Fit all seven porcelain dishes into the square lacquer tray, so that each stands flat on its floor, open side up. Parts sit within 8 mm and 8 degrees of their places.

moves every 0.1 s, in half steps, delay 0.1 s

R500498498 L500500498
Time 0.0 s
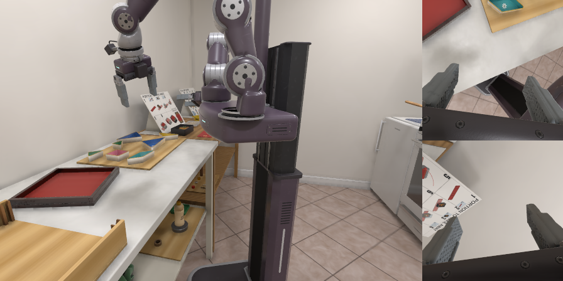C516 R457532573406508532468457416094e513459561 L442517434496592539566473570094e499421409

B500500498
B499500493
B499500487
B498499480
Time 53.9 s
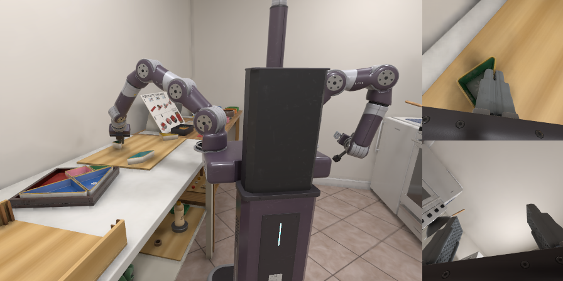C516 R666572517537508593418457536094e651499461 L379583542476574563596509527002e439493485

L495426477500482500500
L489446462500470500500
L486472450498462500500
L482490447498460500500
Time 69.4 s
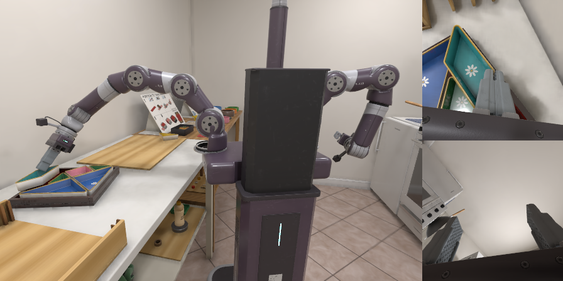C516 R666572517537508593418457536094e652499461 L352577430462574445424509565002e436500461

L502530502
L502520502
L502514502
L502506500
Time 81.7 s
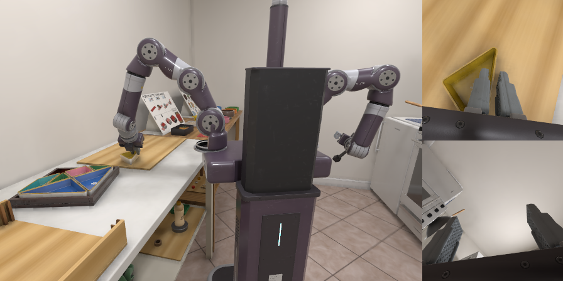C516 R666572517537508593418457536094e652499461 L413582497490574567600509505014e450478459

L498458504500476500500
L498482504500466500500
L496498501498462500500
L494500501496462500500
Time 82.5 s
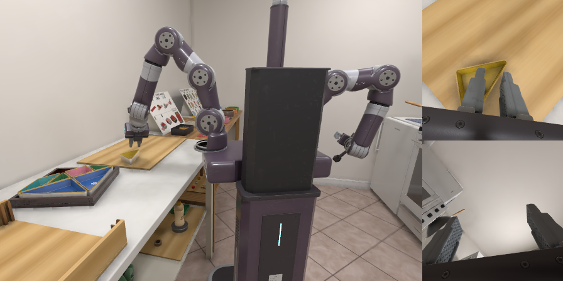C516 R666572517537508593418457536094e652499461 L411575498463577551587509549024e466469464

L494502503489464493500
L496502503487466490500
L494500503487466488500
L494500503488464486500
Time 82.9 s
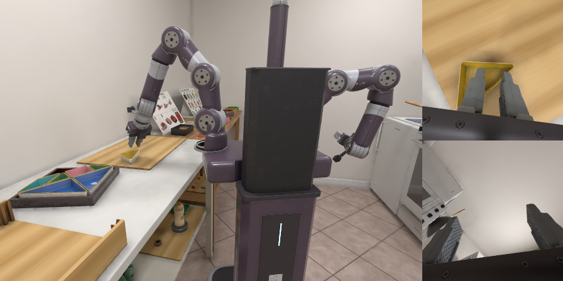C516 R666572517537508593418457536094e652499461 L410575499457583536574509567024e469468468

L494500503488464486500
L492500503490466487500
L492500503491464489500
L494502503495462491500
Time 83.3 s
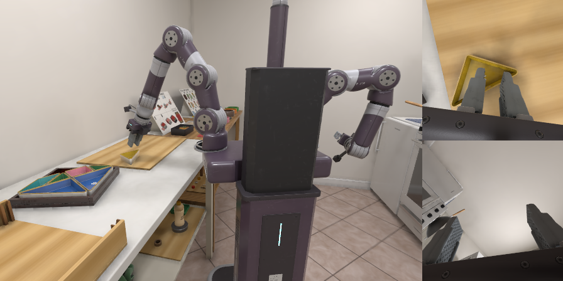C516 R666572517536508593418457536094e652500461 L409575499458589518555509583024e469467473

L494500503498462498500
L494498503500462502500
L496496503500462504500
L496498503501462506500
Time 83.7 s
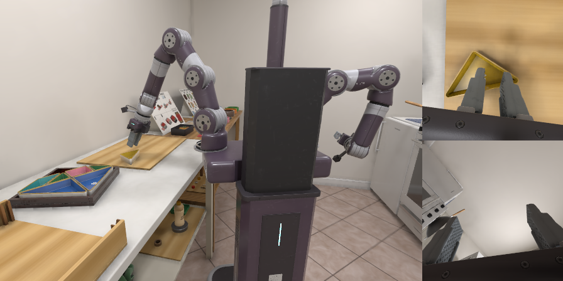C516 R666572517537508593418457536094e652499461 L407575500458590505530509595024e468468477

L494498503501462508500
L496498503501462510500
L495498505500464512500
L495498505498464514500
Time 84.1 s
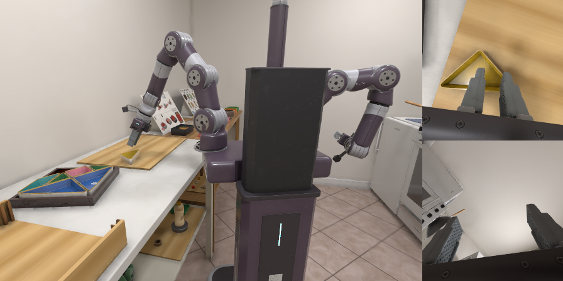C516 R666572517537508593418457536094e652499461 L407575501453588493503509600024e469470480

L497498506496464516500
L497498506496464516500
L497498506496466516500
L495498505494466515500
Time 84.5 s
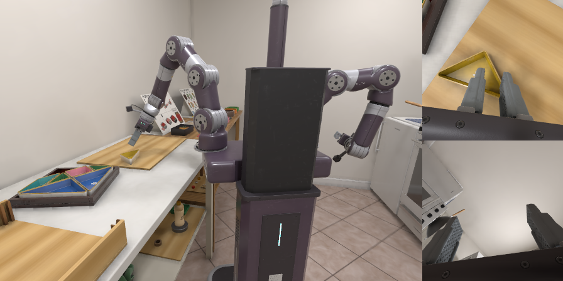C516 R666572517537508593418457536094e652499461 L406575502447582477473509596024e469474487

L497498506492464515500
L497498506492464515500
L497498508492464513500
L495498507493464511500
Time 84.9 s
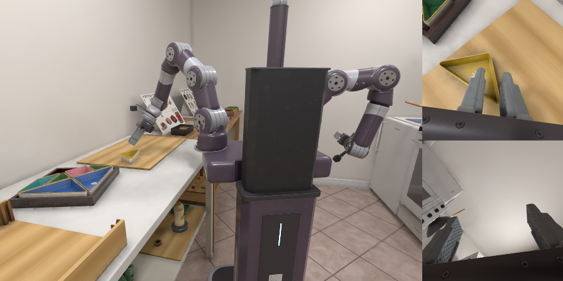C516 R666572517537508593418457536094e652499461 L405574503446575462451510587024e467478493

L495498507493466509500
L497500506495470505500
L500500504498480504500
L500500502498488502500
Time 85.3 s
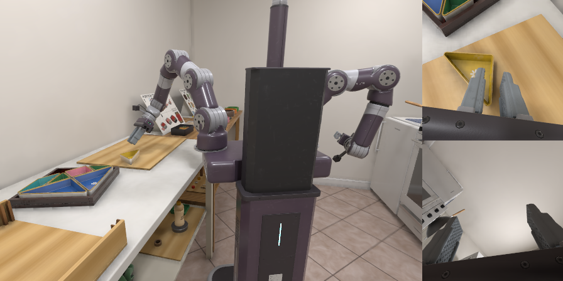C516 R666572517536508593418457536094e652499461 L405574505453570446431509572024e463484500

hold
L498498500500498500500
hold
hold
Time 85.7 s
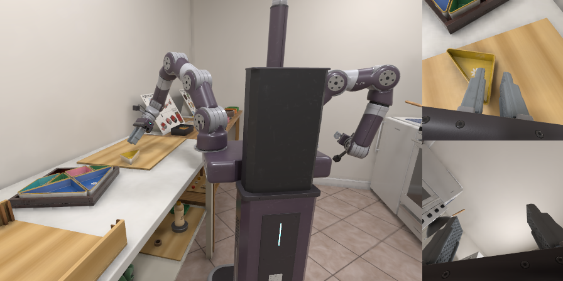C516 R666572517537508593418457536094e652499461 L405574505456569443427510568024e462485502

hold
hold
hold
L500500498
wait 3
L493506493
L488518484
L479534475
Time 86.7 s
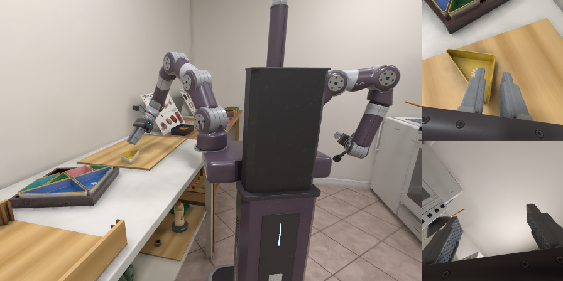C516 R666572517537508593418457536094e652499461 L404575504456569443427509568024e461486501

L474544468
L475538473
L484526480
L493512491
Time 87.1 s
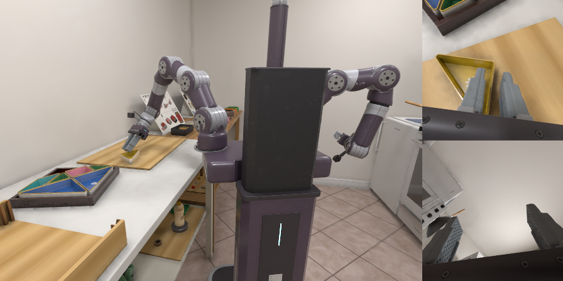C516 R666572517536508593418457536094e652499461 L399582499456569443427510567024e457490501

hold
hold
L500500498500500500476
hold
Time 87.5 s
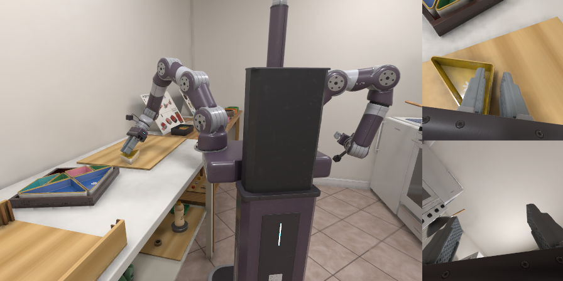C516 R666572517537508593418457536094e652499461 L399584498456569443427509568024e456491501

hold
hold
L500496500
L500488500
L500474500
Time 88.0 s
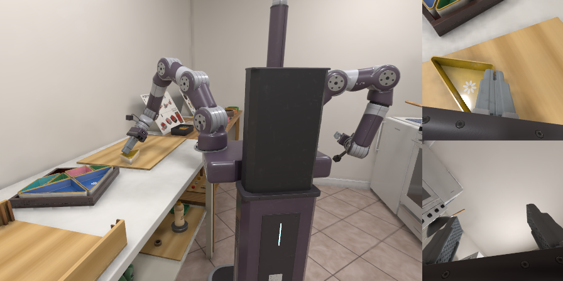C516 R666572517537508593418457536094e652500461 L399584498456569443427509568002e456491501

L500450500
L496430498500502500500
L478426481500510500500
L456438462500520500500
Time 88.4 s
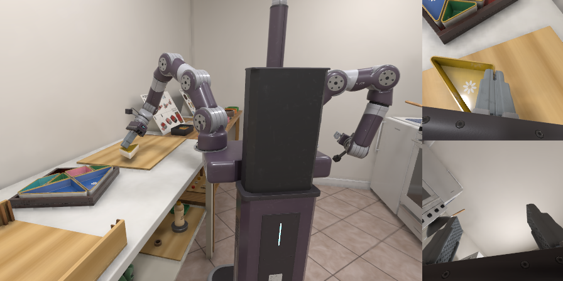C516 R666572517537508593418457536094e652499461 L398575498455569443427509568002e459485498

L436464446500528500500
L427488436498534502500
L424502434500538502500
L424506432500538500500
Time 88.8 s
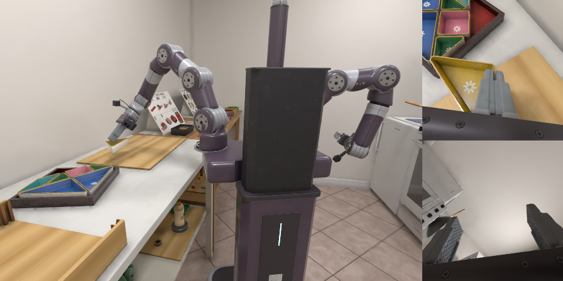C516 R666572517537508593418457536094e652500461 L386567488446569452441509580002e459479487

L426506430500538500500
L428510428500538500500
L429512427500538502500
L431514427500536502500
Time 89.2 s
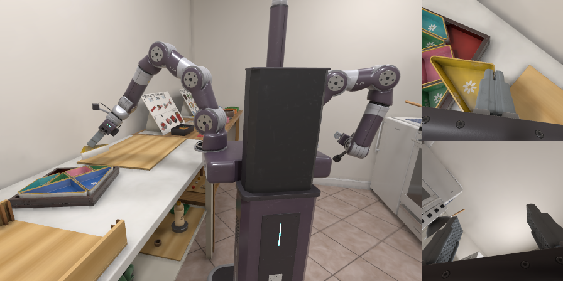C516 R666572517536508593418457536094e652500461 L370569473435569468465510593002e454479475

L440516434502532500500
L451514441502528500500
L467510458500520500500
L481504473498514500500
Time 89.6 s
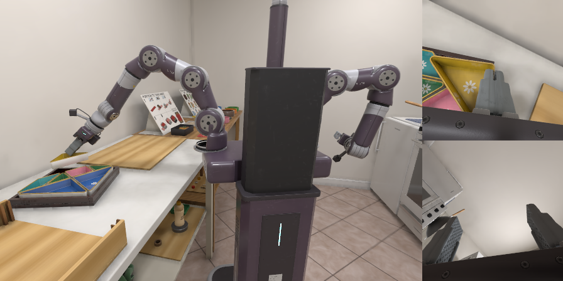C516 R666572517536508593417457536094e652499461 L357572459430569485487509599002e449485464

L491502491
hold
hold
hold
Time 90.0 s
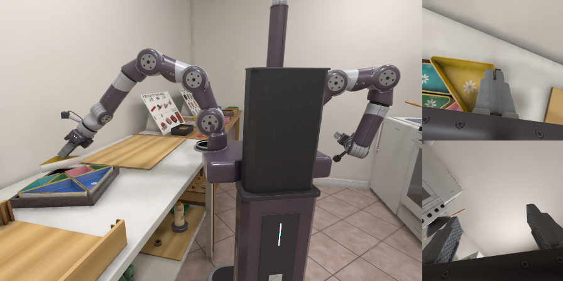C516 R666572517537508593418457536094e652499461 L354573455429569489494510599002e448487461

hold
hold
hold
L502498502
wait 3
L500504502
L498512502502500500500
L498526502
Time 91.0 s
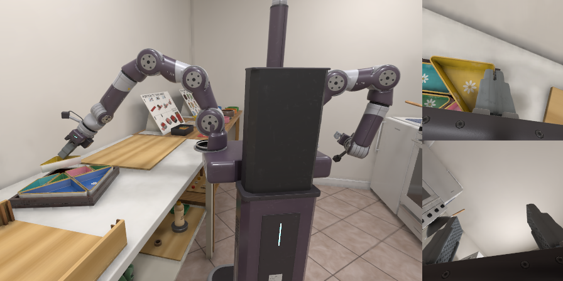C516 R666572517537508593418457536094e652499461 L355573456429569489493510599002e448487461

L500534500
L502536500
L502530500e496526500
L502522500e494518499
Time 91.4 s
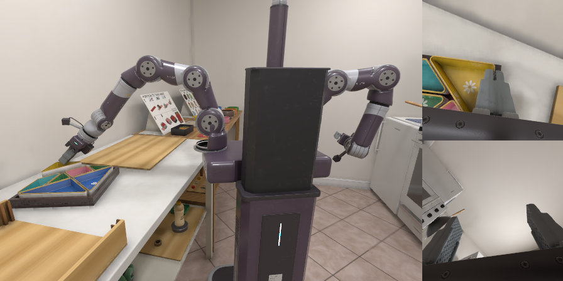C516 R666572517537508593418457536094e652499461 L354580456429569489493509599002e447493461

L500514502e494510499
L500506502e496504500
hold
hold
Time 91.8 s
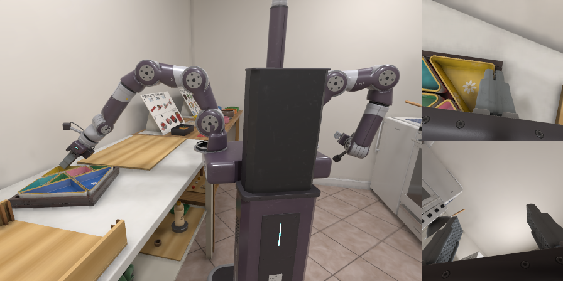C516 R666572517537508593418457536094e652499461 L354583456429569489493509599002e446496461

L502500500500500500512
hold
hold
hold
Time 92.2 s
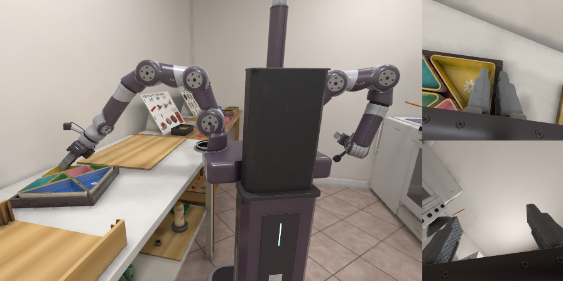C516 R666572517537508593418457536094e652499461 L354583456428569489493509599014e446496461

hold
L500490502
L502476500
L504454499
L515436492500500500540
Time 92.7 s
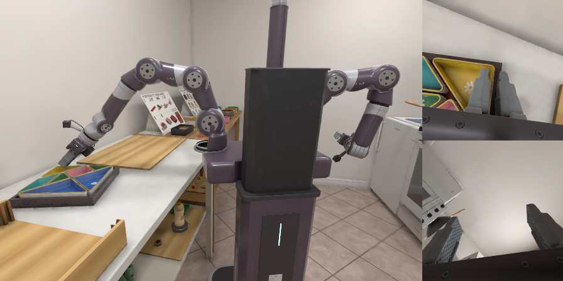C516 R666572517537508593418457536094e652499461 L354580456428569489493509599014e446494461

L537432478500500500540
L559436463500500500540
L574442455500500500540
L580444454
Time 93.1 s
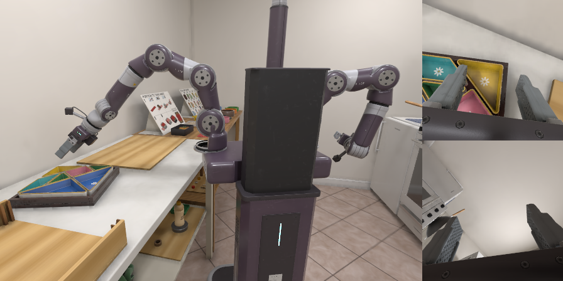C516 R666572517537508593418457536094e652499461 L363567450428569489494509599087e455484459

L580448456
L580450456
L580450456
L580450458
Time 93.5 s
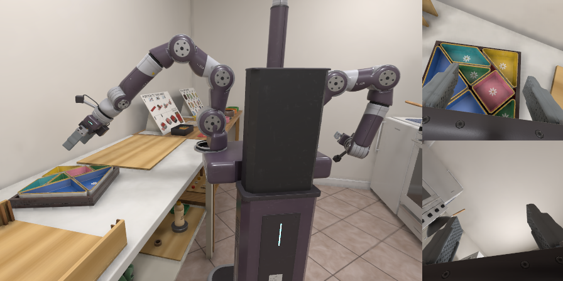C516 R666572517537508593418457536094e652499461 L380555441428568490494508599094e475477456

L571454463
L560462469
L541468477
L526482485
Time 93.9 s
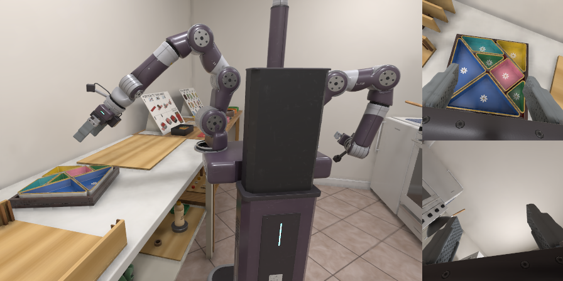C516 R666572517537508593418457536094e652499461 L394546434428569489494508599094e489469457

L511494493
hold
hold
L500500502
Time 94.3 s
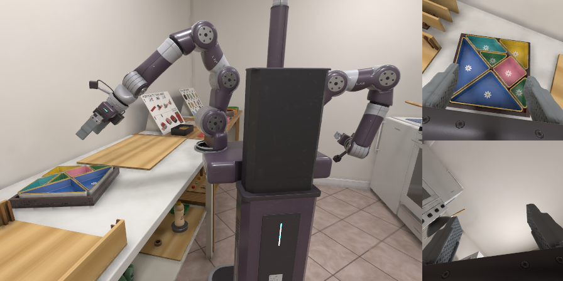C516 R666572517537508593418457536094e652499461 L396545432428569489494509599094e492466457

hold
hold
hold
hold
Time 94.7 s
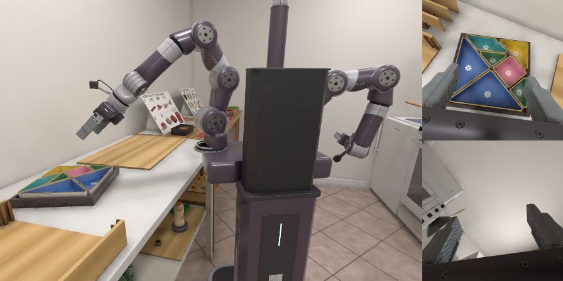C516 R666572517537508593418456536094e652499461 L396545432428569489493509599094e492466457

hold
hold
hold
hold
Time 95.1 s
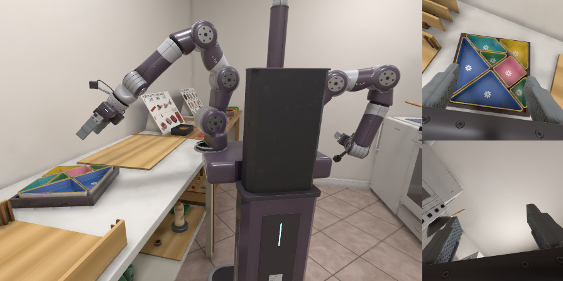C516 R666572517537508593418457536094e652499461 L396545432428569489493509599094e492466457

done
